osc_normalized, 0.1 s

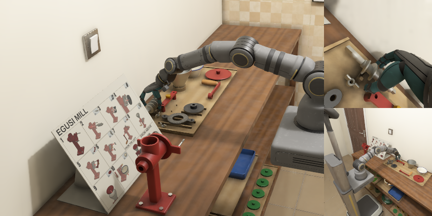R 712 -43 45, 2 0 -100, 100 0 2, 57, tips 13 5 105, 18 74 106, 3 75 105. Base. Camera -59 1409 909, 39 -79 -47, -91 -41 -8

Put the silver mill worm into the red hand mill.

[0.000, -0.025, 0.002, 0.000, 0.000, 0.000, -0.42, 0.000, 0.000, 0.000, 0.000, 0.000, 0.000, 0.000, 0.000, 0.000, 0.000, 0.000, 0.000]
